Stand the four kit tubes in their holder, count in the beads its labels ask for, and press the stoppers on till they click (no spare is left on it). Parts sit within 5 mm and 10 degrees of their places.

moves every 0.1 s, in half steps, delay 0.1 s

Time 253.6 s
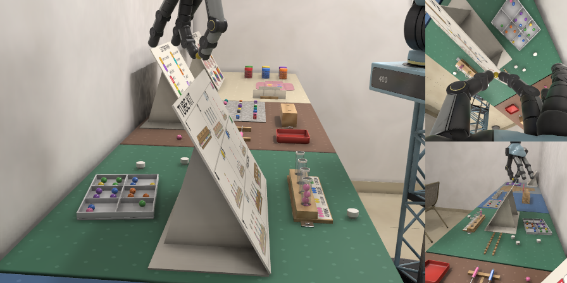C516 R496518495499600500436500577008t500483676i530615664m500515678r470615664e594405539

R624534482502514499500
R617550480502512499500
R606568480
R598580482500502498500
R586592487
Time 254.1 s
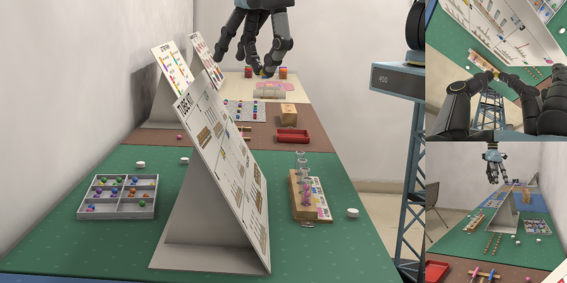C516 R527529490499600500445499584008t500483676i530615664m500515678r470615664e611397541

R575602490
R562612493
R549614496
R533606500
R520590503
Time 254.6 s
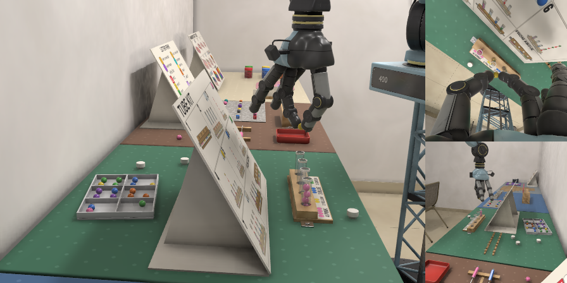C516 R544553488500600501446499584008t500483676i530615664m500515678r470615664e609401532

R508564502
R504540501
R502518500
hold
hold
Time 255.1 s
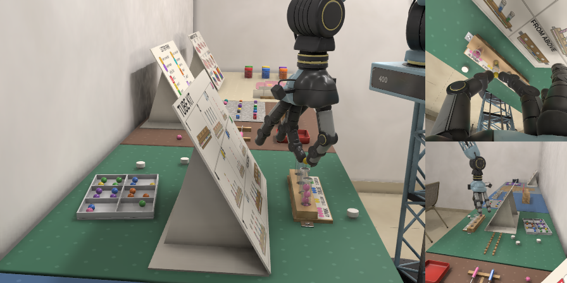C516 R548572488500600500446500584008t500483676i530615664m500515678r470615664e602407525

hold
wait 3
R496504499
R495508497
R497510497
R500508500m500498500
